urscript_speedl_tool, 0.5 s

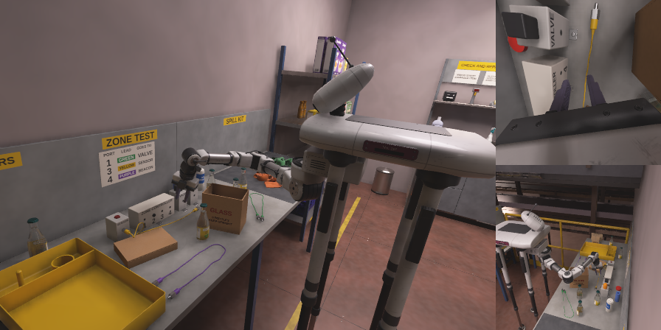R -260 588 1174, -21 97 14, 95 23 -19, 32. Base. Camera 1562, 3 32 95, 100 -9 0

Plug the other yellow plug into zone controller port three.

speedl(in_tool([0.129, 0.065, 0.092, -0.24, 0.37, 0.48]), a=5)
rq_move(181)
set_base([0.000, 0.000, 0.000])
